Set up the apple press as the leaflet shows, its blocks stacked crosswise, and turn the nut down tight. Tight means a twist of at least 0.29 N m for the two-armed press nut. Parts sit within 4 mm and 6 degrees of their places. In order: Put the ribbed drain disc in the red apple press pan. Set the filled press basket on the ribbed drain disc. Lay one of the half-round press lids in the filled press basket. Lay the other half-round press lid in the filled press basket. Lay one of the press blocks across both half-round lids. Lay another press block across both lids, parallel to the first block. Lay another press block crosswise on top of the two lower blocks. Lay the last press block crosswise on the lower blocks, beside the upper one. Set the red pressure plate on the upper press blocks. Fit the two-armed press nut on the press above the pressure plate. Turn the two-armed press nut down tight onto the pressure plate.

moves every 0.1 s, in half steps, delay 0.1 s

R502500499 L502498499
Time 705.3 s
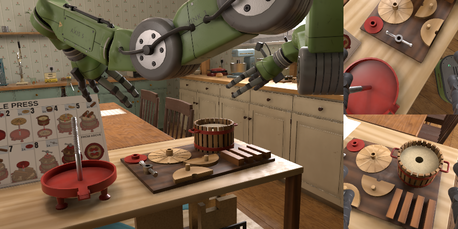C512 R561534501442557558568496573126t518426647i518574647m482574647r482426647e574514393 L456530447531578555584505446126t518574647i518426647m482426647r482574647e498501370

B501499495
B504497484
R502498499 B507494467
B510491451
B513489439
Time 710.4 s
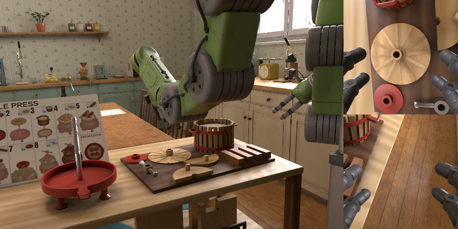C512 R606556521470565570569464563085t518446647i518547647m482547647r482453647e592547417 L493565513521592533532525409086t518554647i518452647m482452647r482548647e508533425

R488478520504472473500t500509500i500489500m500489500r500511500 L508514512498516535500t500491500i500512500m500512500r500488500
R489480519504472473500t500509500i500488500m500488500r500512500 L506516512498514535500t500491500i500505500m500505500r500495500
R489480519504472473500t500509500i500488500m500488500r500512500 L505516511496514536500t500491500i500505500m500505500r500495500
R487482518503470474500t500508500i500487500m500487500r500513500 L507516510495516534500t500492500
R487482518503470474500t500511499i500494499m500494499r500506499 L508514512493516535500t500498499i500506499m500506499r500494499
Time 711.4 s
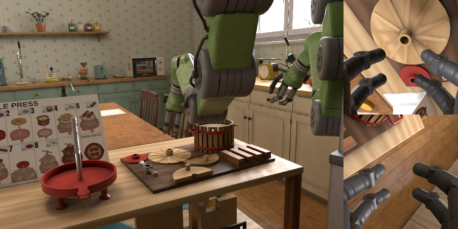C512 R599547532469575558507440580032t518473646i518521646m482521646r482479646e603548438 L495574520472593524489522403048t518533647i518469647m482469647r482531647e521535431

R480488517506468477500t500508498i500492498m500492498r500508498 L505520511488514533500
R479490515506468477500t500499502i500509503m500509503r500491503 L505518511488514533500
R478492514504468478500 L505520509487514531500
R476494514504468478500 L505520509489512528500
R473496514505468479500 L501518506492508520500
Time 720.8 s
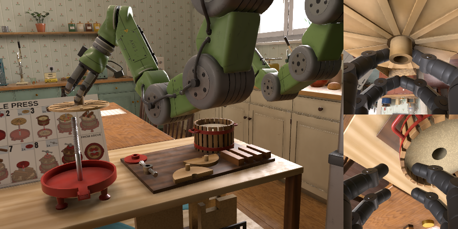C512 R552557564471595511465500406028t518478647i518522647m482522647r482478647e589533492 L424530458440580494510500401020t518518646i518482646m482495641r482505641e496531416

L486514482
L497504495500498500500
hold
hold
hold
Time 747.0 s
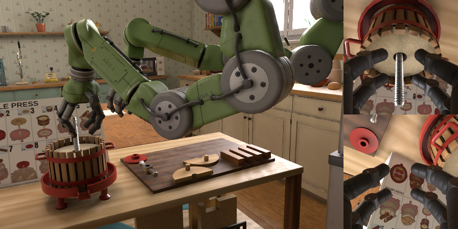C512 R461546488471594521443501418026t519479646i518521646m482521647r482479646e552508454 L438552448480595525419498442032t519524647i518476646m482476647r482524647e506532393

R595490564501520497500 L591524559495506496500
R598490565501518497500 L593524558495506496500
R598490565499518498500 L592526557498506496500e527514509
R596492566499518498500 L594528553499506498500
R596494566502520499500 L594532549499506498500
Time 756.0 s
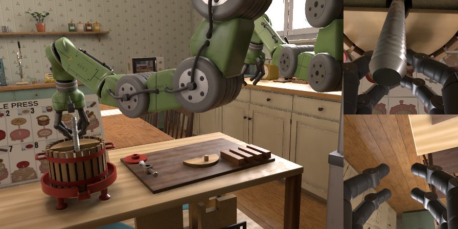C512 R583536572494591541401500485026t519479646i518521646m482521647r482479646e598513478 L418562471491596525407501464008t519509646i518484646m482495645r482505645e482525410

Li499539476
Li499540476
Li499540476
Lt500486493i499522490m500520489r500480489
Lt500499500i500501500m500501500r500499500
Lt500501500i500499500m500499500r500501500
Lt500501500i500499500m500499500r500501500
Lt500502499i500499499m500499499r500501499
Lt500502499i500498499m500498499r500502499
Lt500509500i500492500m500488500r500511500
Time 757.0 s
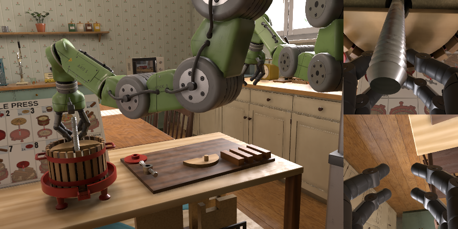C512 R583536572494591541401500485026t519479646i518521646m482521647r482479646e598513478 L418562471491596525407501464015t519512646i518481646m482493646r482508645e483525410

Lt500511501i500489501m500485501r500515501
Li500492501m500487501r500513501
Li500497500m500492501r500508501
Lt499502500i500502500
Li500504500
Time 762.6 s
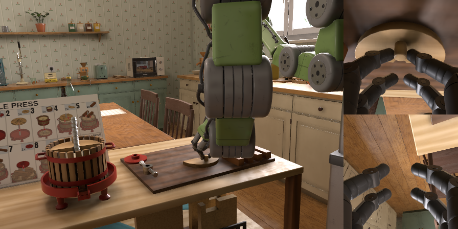C512 R583536572494591541401500485026t519479646i518521646m482521647r482479646e598513478 L525592502477586545411500454014t519515647i518485647m482491647r482510647e529547398

Lr500495500
Lt500498499i500502499m500501499r500497500
Lt500488495i500517493m500515492r500485493
Lt500479490i500529485m500527483r500474484
Lt500483492i500524488m500523487r500479487
L501496497t500483492i500524488m500523487r500479487
L499482498i500525487m500523486r500478487
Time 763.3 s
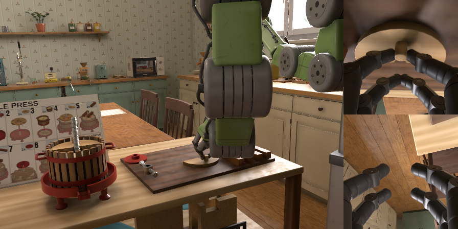C512 R583536572494591541401500485026t519479646i518521646m482521647r482479646e598513478 L525592502477586545411500454009t518513646i518487646m482495646r482506646e529547398

L496462497t500482492i500526487m500524486
L482436491t500482491m500525485r500477486
L467418483t500480490i500529484m500527483r500475484
L447412475500502500500t500478488i500532481m500530480r500471481
L434416471t500475486i500536478m500533477r500468478
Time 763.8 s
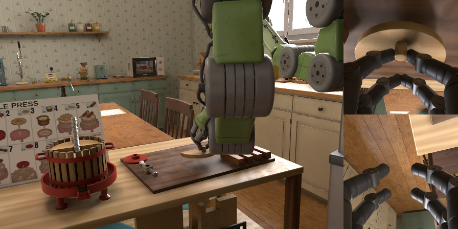C512 R583536572493591541401499485026t519479646i518521646m482521647r482479646e598513478 L520579500477586545411500454009t518512646i518487646m482496646r482506645e528544397

L423422467500502500500t500473484i500539475m500536473r500465475
L419428465500502500500
L417432464498504501500
L416434462
L414436463500502500500
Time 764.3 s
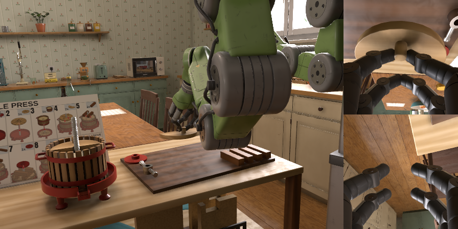C512 R583536572493591541401499485026t519479646i518521646m482521647r482479646e598513478 L500560492479586546410501457008t518512646i518487646m482496645r482506645e523539395

L415438460500502500500
L414440459
L413440457501502502500
L414444454501504502500
L414446450498504501500
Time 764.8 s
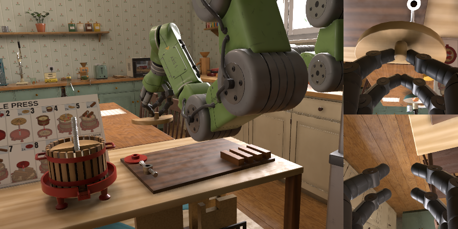C512 R583536572493591541401499485026t519479646i518521646m482521647r482479646e598513478 L478544482480586547409501459008t518512646i518487646m482496645r482506645e517533395

L416452444498502501500
L418456436
L425470424500502500500
L431482414
L436500409
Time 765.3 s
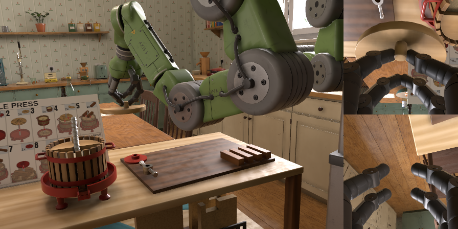C512 R583536572493591541401499485026t519479646i518521646m482521647r482479646e598513478 L458534466482586547408501462008t518512646i518487646m482496645r482506645e511528392

L437514411
L431532423
L424546440
L422558461498502501500
L425562480
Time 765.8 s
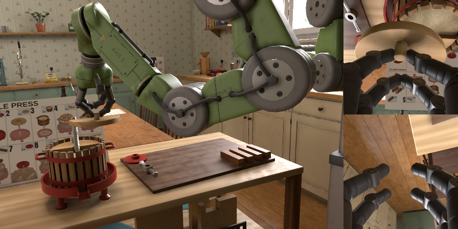C512 R583536572493591541401499485026t519479646i518521646m482521647r482479646e598513478 L440541447482586547407501462008t518512646i518487646m482496645r482506645e506531388

L443552498
L462536506501500502500
L485516505
hold
L503498501
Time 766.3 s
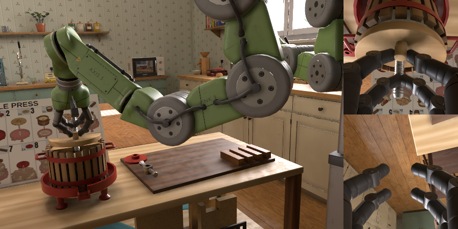C512 R583536572494591541401500485026t519479646i518521646m482521647r482479646e598513478 L428551447482586547407501464008t518512646i518487646m482496645r482506645e501534389

hold
L500500500
L498506505503500501500
L496512511505498502500
L498520510505498502500
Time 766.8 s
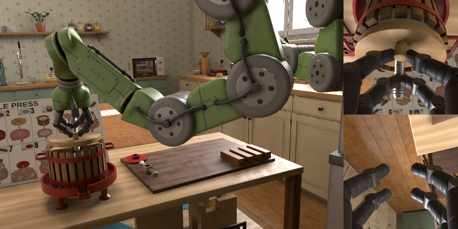C512 R583536572494591541401500485026t519479646i518521646m482521647r482479646e598513478 L428552448482586548407501463008t518512646i518487646m482496645r482506645e501535389

L501524506
L501530506
L500530504
L500526504
L502520504
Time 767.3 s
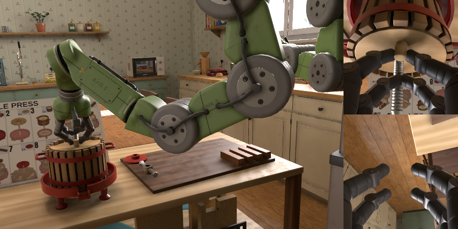C512 R583536572494591541401500485026t519479646i518521646m482521647r482479646e597513478 L428559448481585549407501462008t518512646i518487646m482497644r482506645e503538388

L503510505
Lt501474485i499539474m500535475r500464474
L503502505
hold
hold
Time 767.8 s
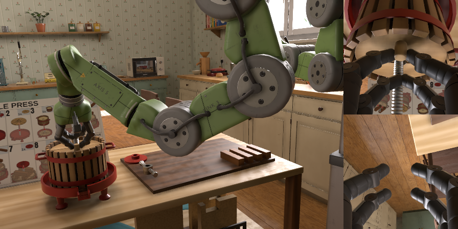C512 R583536572494591541401500485026t519479646i518521646m482521647r482479646e597513478 L428560449481585549407501462008t519512646i518487646m482497644r482506645e504539388

L502498508502502499500
L503494510
L501498511
L502500513
L502502513
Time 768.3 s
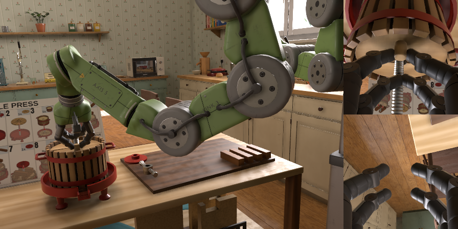C512 R583535572494591541401500485026t519479646i518521646m482521647r482479646e597513478 L428560449481585550407501463008t519512646i518487646m482498644r482507645e503539388

hold
L501502511500502500500
hold
L501500502500500500500
hold
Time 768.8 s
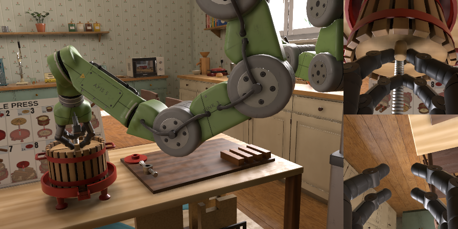C512 R583535572494591541401500485026t519479646i518521646m482521647r482479646e597513478 L428560449481584550407501463008t519512646i518487646m482498644r482507646e504539388

hold
hold
L502498499500500500500
hold
Lm500534475r500464474
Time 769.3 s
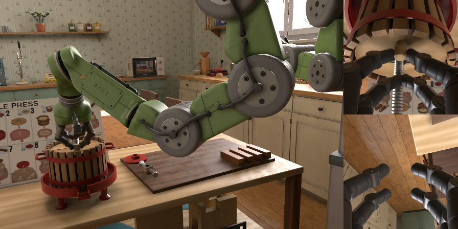C512 R583536572494591541401500485026t519479646i518521646m482521647r482479646e598513478 L428560448481584550407501463008t519512646i518487646m482498645r482507646e504539387

Lm500533475r500465474
L501498497t499474486i500540474m500532475r500466474
hold
Lm500531475r500467475
Lm500531474r500468475
Lm500530475r500469476
Lt500485493i500524488m500516488r500484489
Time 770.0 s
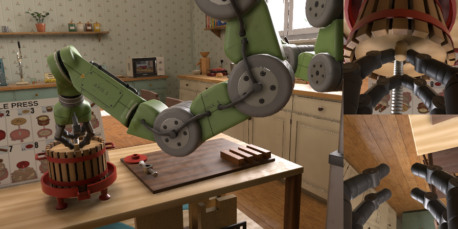C512 R583536572494591541401500485026t519479646i518521646m482521647r482479646e598513478 L428560448481584550407501463008t518512646i518487646m482497643r482506644e504539387

Lt500499499i500503499m500496500r500504500
Lt500501500i500499500m500493501r500507501
Lt500501500i500499500m500492502r500508502
Lt500501500i500499500
Lt500502500i500498500m500497501
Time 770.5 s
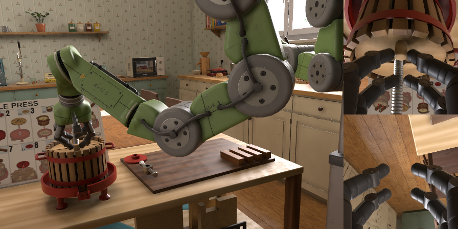C512 R583536572494591541401500485026t519479646i518521646m482521647r482479646e598513478 L428560448481584550407501463014t518515646i518485647m482489644r482514645e504539387

Lt500508500i500492500m500490501r500509501
Lt500508500m500488502r500509501
L502500499t500505500i500495500
Lt500501500
L503494501r500501501
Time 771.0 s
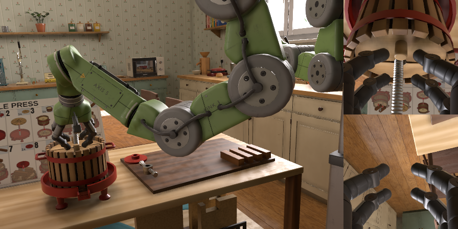C512 R583536572494591541401500485026t519479646i518521646m482521647r482479646e598513478 L428560448481584550407501463028t518522646i518478647m482477646r482523646e504539387

L503484505500502500500
L503472505
L504460498m500501500r500499500
L504456494
L503460492r500499500
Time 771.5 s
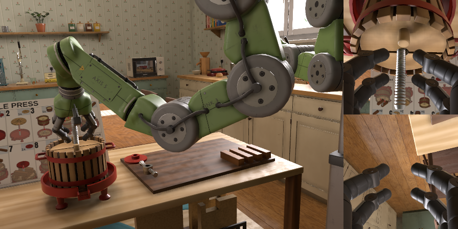C512 R583536572494591541401500485026t519479646i518521646m482521647r482479646e598513478 L429553449481584550407501463028t518522646i518478647m482477646r482523647e502536388

L504472494
L502486495
hold
hold
hold
hold
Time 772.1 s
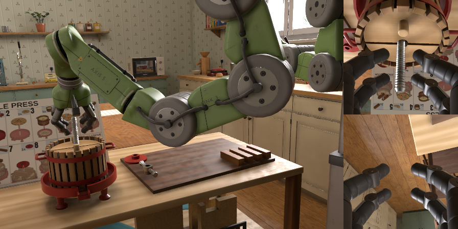C512 R583536572494591541401500485026t519479646i518521646m482521647r482479646e598513478 L429550448481585550407501463028t518522646i518478647m482478646r482522647e502534388

L502498499
L503498501
hold
L502500499
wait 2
L510498479
L519498461
